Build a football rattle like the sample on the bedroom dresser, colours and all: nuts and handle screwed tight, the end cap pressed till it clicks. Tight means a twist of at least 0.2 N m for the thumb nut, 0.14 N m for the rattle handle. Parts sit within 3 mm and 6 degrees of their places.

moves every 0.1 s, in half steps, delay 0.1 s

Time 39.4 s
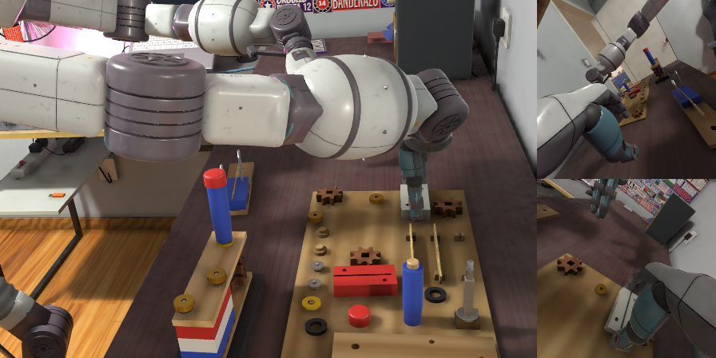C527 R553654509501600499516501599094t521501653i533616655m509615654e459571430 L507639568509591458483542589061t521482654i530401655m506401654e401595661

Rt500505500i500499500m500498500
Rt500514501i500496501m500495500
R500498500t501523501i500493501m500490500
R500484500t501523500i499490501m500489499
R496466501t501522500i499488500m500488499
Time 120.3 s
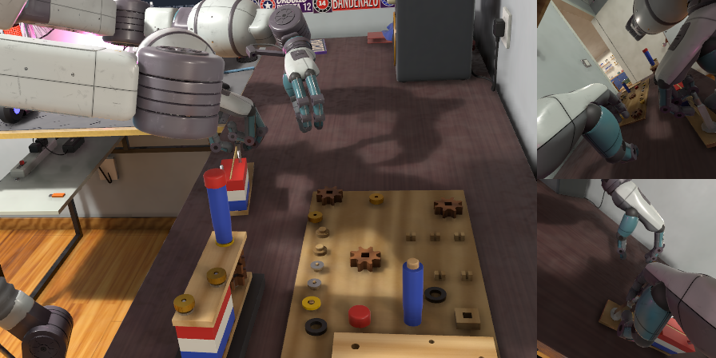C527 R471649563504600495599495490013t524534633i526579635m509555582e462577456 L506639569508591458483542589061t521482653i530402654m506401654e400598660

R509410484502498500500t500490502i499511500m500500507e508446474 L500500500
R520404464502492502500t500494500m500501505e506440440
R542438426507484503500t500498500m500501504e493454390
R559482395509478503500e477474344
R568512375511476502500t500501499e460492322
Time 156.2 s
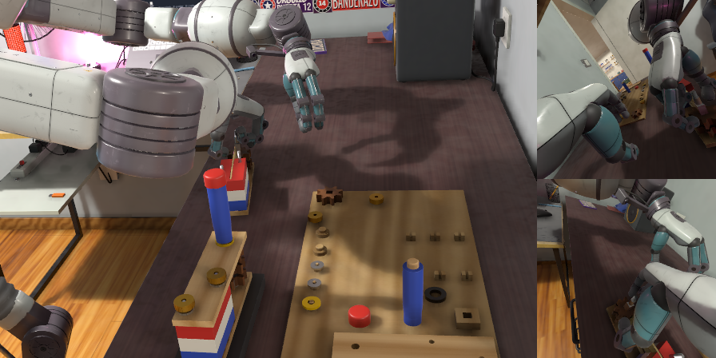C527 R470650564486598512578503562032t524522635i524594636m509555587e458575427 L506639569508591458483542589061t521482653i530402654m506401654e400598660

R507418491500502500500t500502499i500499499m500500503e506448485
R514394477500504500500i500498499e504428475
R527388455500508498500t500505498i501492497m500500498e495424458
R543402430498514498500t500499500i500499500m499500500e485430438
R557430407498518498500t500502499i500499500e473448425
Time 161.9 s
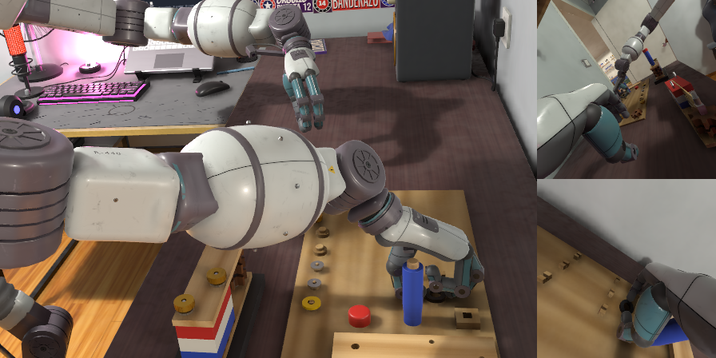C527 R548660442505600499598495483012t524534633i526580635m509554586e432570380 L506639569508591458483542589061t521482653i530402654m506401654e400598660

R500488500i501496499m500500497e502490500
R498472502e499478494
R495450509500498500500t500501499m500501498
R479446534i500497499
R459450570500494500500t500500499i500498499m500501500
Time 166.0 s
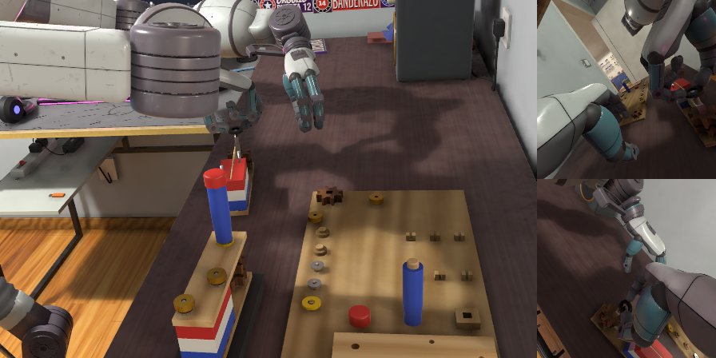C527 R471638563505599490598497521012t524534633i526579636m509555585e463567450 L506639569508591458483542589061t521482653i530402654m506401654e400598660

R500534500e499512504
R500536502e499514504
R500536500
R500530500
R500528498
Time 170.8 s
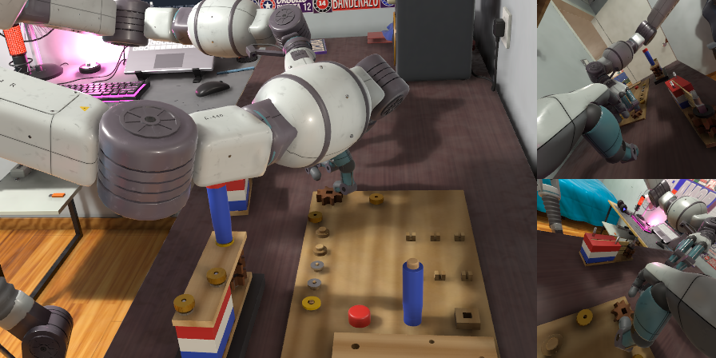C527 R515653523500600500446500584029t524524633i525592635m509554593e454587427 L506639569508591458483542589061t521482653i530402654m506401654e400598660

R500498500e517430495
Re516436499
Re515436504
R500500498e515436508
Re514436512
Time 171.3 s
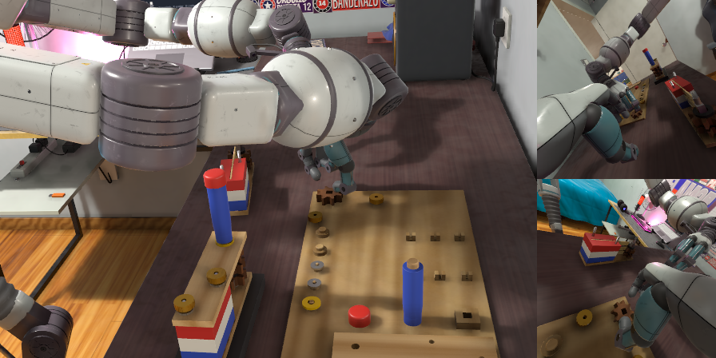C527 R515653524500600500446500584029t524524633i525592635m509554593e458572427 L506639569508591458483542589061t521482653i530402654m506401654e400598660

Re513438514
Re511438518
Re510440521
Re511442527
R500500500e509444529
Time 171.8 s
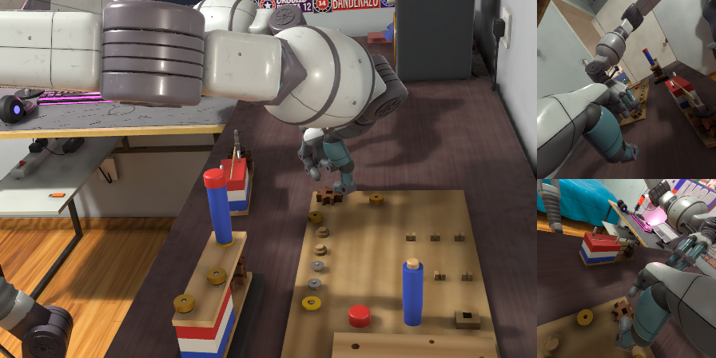C527 R515653523500600500446500584029t524524633i525592635m509554593e461556430 L506639569508591458483542589061t521482653i530402654m506401654e400598660

Re507446531
R502500498
hold
R500502498
hold
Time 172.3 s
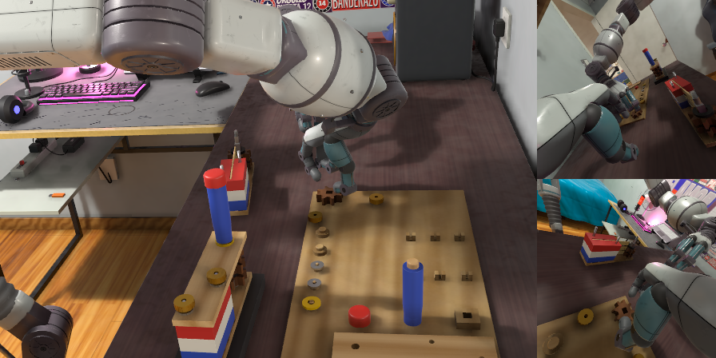C527 R515653523500600501446500584029t524524633i525592635m509554593e463547436 L506640569508591458483542589061t521482653i530402654m506401654e400598660

hold
hold
R503516506
R505532507498500498500e501534506
R503540508e501544504
R502530502e500536498
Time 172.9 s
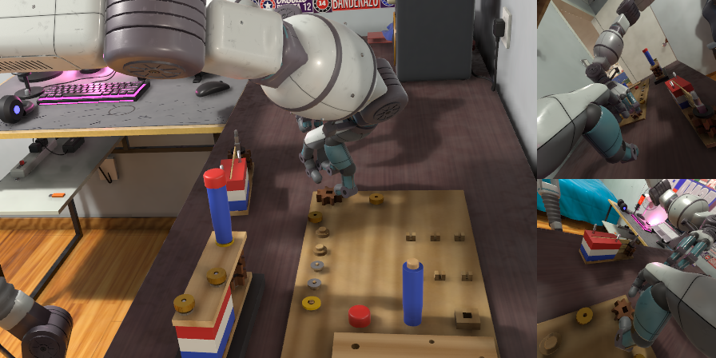C527 R515656524500600500446500584029t524524633i525592635m509554593e463550437 L506639569508591458483542589061t521482653i530402654m506401654e400598660

R500514500
hold
hold
hold
hold
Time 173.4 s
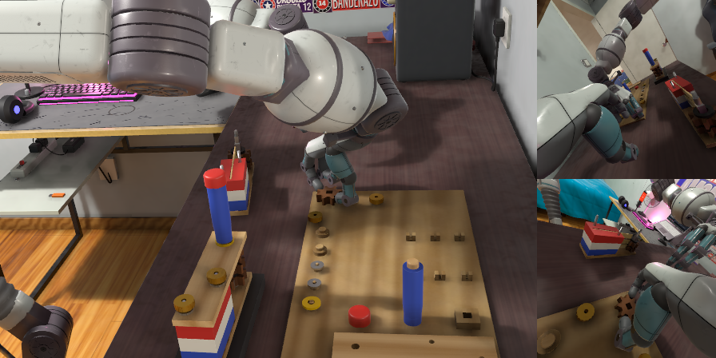C527 R516660524501600500446501584029t524524633i525592635m509554593e463554436 L506639569508591458483542589061t521482653i530402654m506401654e400598660

Re499512494
Re495532485
Re492550477
R500500500e490558475
Re488560480
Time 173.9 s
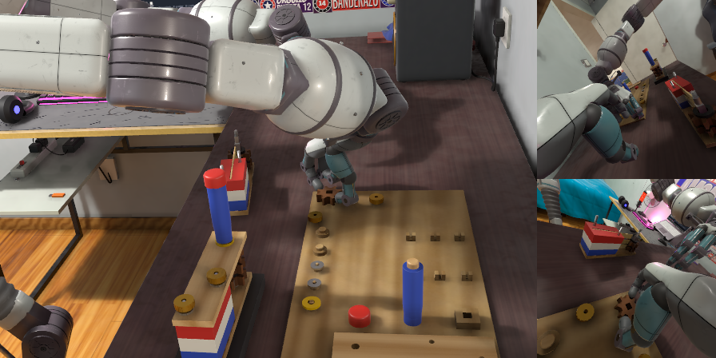C527 R516660524501600499446501584029t524524633i525592635m509554593e462560434 L506639569508591458483542589061t521482653i530402654m506401654e400598660

Re487560482
Re485560486
R500502502e486562490
Re485560492
Re483562497
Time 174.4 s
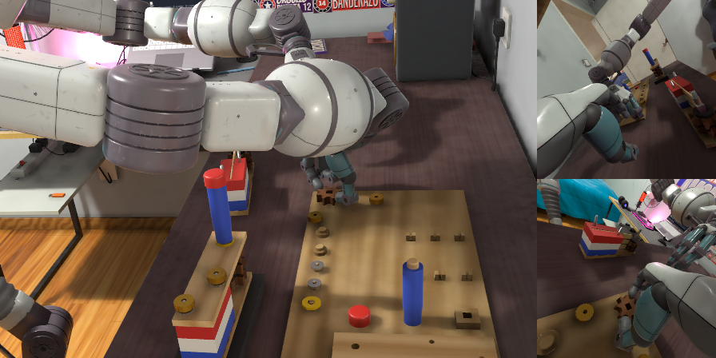C527 R516659524501600500446501584029t524524633i525592635m509554593e459575430 L506639569508591458483542589061t521482653i530402654m506401654e400598660

Re482562499
Re480562503
Re481564507
Re480560512
Re480560516
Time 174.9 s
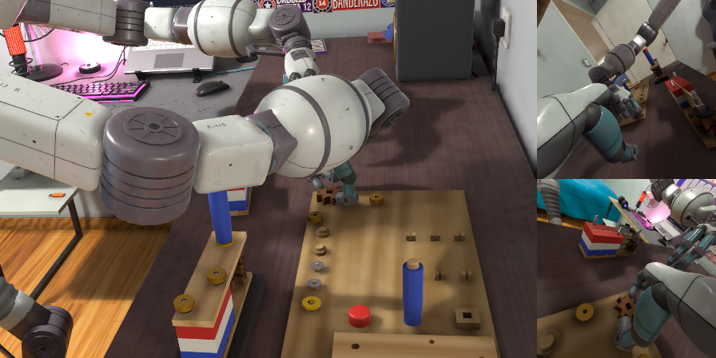C527 R516660524500600500446501584029t524524633i525592635m509554593e454590430 L506639569508591458483542589061t521482653i530402654m506401654e400598660

Re479560520
Re478562524
Rt500502500i500497500e480552524
R499500504500498500500t500505500i500495500
Ri500495500
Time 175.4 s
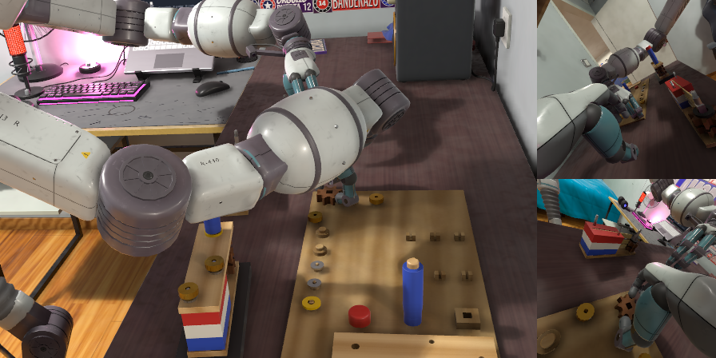C527 R516660524500600500446500584028t524525633i525591635m509554593e449605434 L506639568508591458483542589061t521482653i530402654m506401654e400598660

Rt500505500i500495500
R500500500t500499500i500498500
Rt500501500i500498499m500500499
Rt501503499i501496498m500500496
Rt501507498i501494497
Rt501506498i501494498m500500496
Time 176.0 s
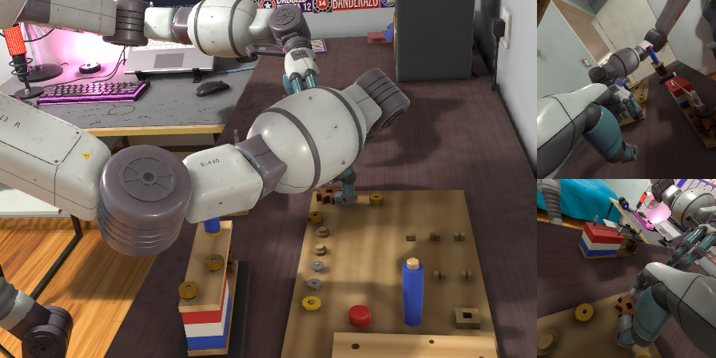C527 R516660524500600500446500584023t524528633i525586635m509554592e448606435 L506639569508591458483542589061t521482653i530402654m506401654e400598660

Rt501507498i501493498m500500496
R500494500m500500496
R500480500m500500496
R500460500m500500496
R500430500
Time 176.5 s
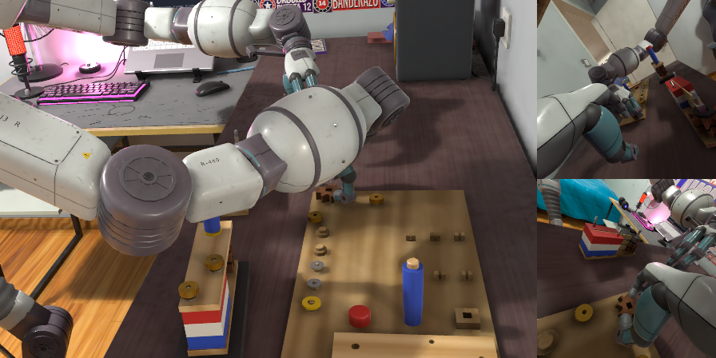C527 R516658524500600500446500584021t524529633i525586635m509555585e449605435 L506639569508591458483542589061t521482653i530402654m506401654e400598660

R500404500500502500500t500506498m500500496
R497382505500506500500
R486376513500512500500
R470378527500526500500m500501498e507466472
R454388540500542502500
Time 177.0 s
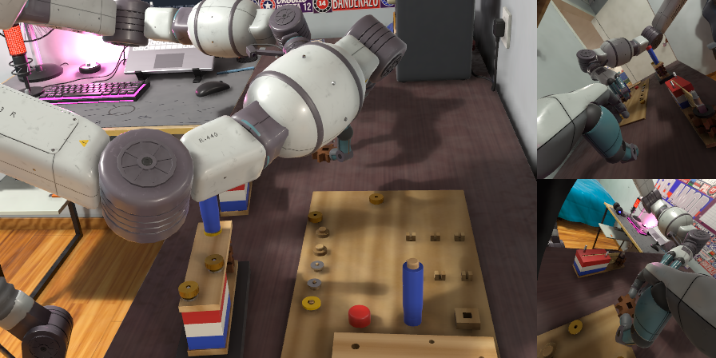C527 R515634525501600500449501586021t524529633i525586635m509555580e451598431 L506639569508591458483543589061t521482653i530402654m506401654e400598660

R440398553500556502500
R429410561500564502500
R426420565502566502500
R430432563502564502500
R440448553502556500500
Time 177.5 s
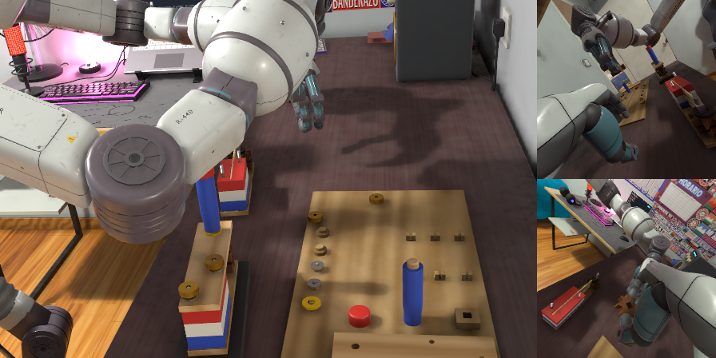C527 R500609538500600498494502600022t524529633i525586635m509556579e451594424 L506639569508590458483543589061t521482653i530402654m506401654e400598660

R445462548502552500500
R437470557502558500500e506508525
R426480567502568500500e510516547
R423506570502570500500
R432538562502562500500
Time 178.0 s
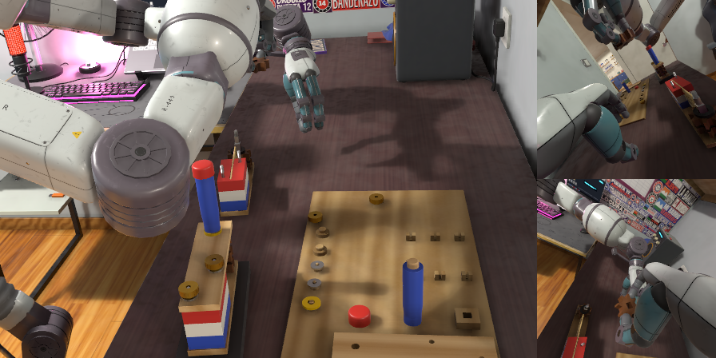C527 R484600552500600499544501590022t524529633i525586635m509556579e452594428 L506640568508591458483542589061t521482653i530402654m506401654e400598660

R447568546500546500500
R465582530500532500500
R481586517500520498500
R486586513500512498500
R491584508498506500500e477540496
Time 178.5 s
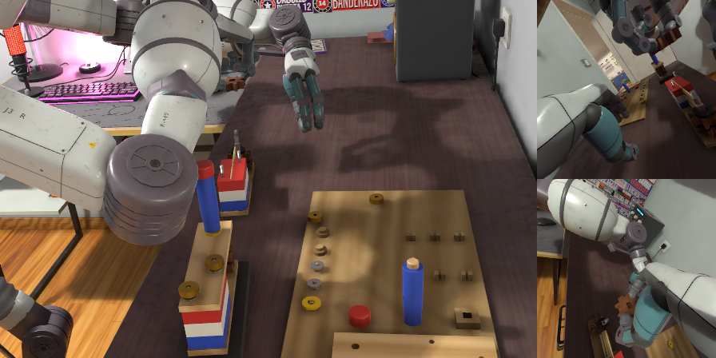C527 R472615563500600501575500567022t524529633i525586635m509556579e450605438 L506639569508591458483542589061t521482653i530402654m506401654e400598660

R500500500500500500500
R502502500
hold
hold
hold
hold
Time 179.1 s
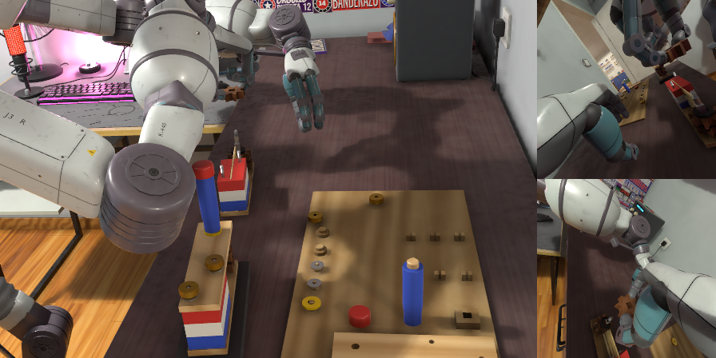C527 R471618563500600501576499566022t524529633i525586635m509556579e449607438 L506639569508591458483542589061t521482653i530402654m506401654e400598660

Re509480490
Re519452481
Re528432475
Re528426475
Re524426476
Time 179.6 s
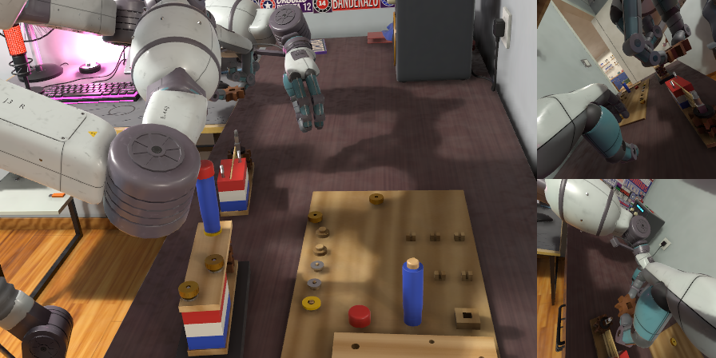C527 R471618563501600500576499566022t524529633i525586635m509556579e452599436 L506639569508591458483542589061t521482653i530402654m506401654e400598660

R500498500e523422480
Re519422483
Re518422485
Re516420487
R500502498e515422491
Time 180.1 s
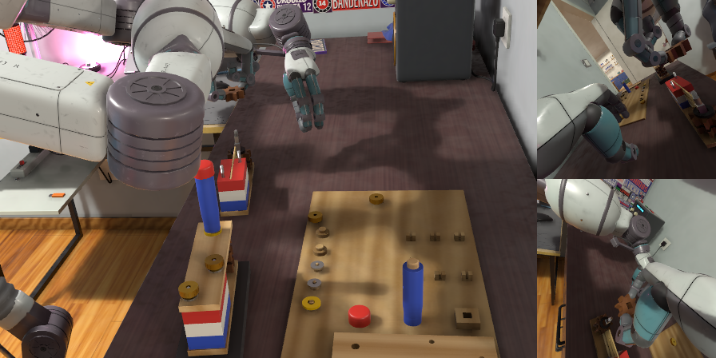C527 R471618563501600500576499565022t524529633i525586635m509556579e458579431 L506639569508591458483543589061t521482653i530402654m506401654e400598660

Re513422494
Re512420498
Re509418503
Re507418503
Re505426503
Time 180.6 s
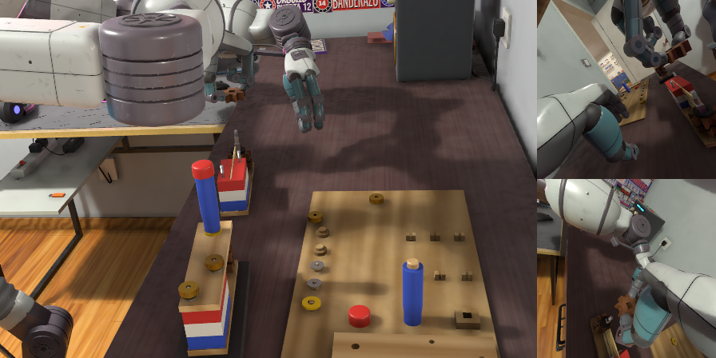C527 R471618563501600500576499566021t524529633i525586635m509556579e461560430 L506639569508591458483542589061t521482653i530402654m506401654e400598660

hold
hold
hold
hold
hold
R500502500 L500502500
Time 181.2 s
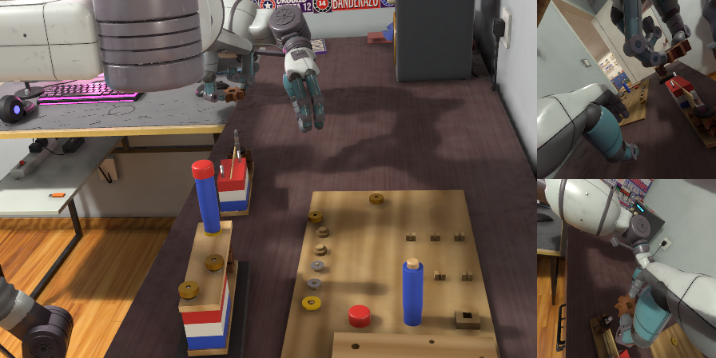C527 R471618563500600501575499566021t524529633i525586635m509556579e462550431 L506639569508591458483542589061t521482653i530402654m506401654e400598660

Re498492502 Le500496498
R500504500e496486503 L500504500e499490494
Re494482503 Le497484492
Re492484503 L498506500e496482490
R498504498e490482504 Le496478489
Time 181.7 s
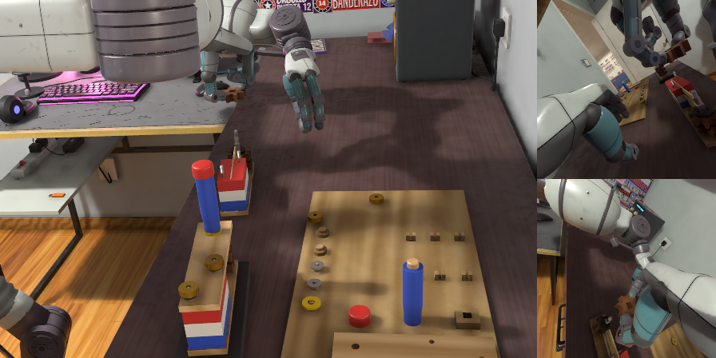C527 R471618563500600501575499566022t524529633i525586635m509556579e461548431 L506640569508590458483543589061t521482653i530402654m506401654e400596659

Re487476504 Le495472485
R500504500e483472505 Le497468480
Re481468507 L498504498e496466478
Re479468506 Le496468476
Re479468506 Le496468474
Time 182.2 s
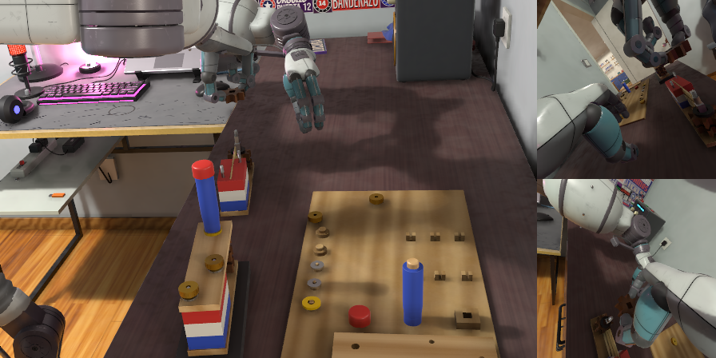C527 R471619563500600500575499566022t524529633i525586635m509556579e458541432 L506640569508590458483543589061t521482653i530402654m506401654e399589655

R498500500e477468506 L500500500e496468474
Re477470506 L500498500e498472476
R498500498e479474506 Le498476478
R500498498e483480505 L500500500e497480484
R500496500e489484504 L502496500e500486488
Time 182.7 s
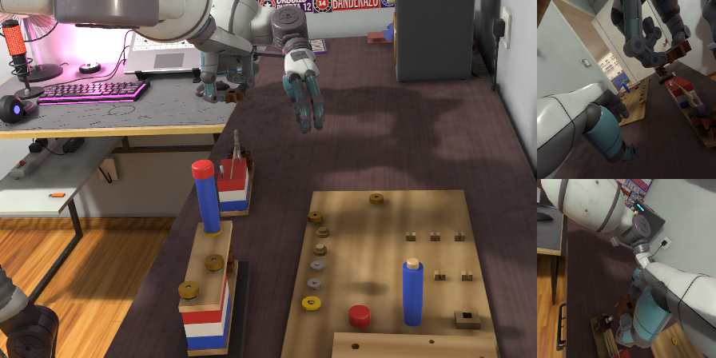C527 R471619563500600500575500566022t524529633i525586635m509556579e452533434 L506640568508590458483543589061t521482653i530402654m506401654e398582649

Re494492503 Le499492494
hold
hold
L500496500
hold
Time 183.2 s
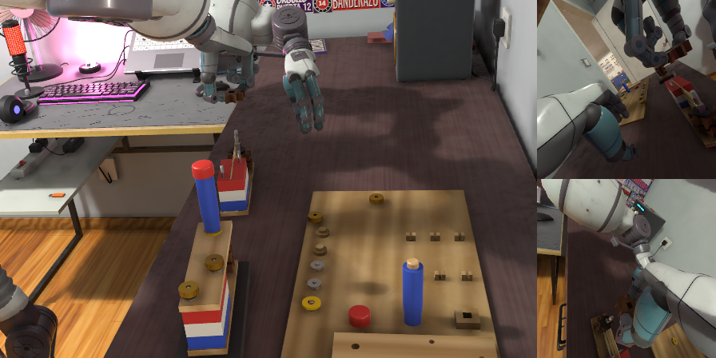C527 R471619563500600501575500566022t524529633i525586635m509556579e450532434 L506640569508591458483543589061t521482653i530402654m506401654e398581647

hold
R500518500
R498540502500502500500
R498558502
R498558502500502500500e498536511
